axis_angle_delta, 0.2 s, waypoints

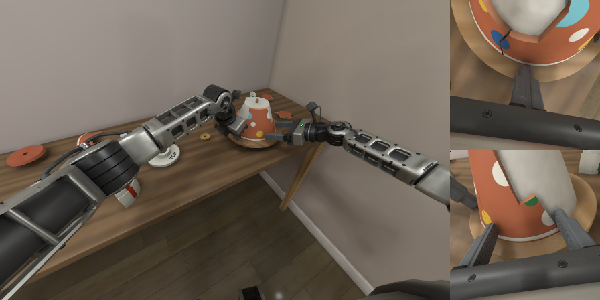R 571 -283 71, 68 65 -35, 69 -72 1, 81. L 569 -139 61, 29 -38 -88, -80 -60 0, 0. Base. Head -10 44. Camera 120 -14 434, 71 -13 -69, -17 -98 0

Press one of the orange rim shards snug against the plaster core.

right position: 0.1 0.0 0.0; rotation: 0.00 0.00 1.00 0.5; gripper: 8.8
left position: 0.0 0.1 -0.3; rotation: 0.63 0.73 0.27 0.4; gripper: 0.0
base: 0.0 0.0 0.0
head: 0.0 -0.1
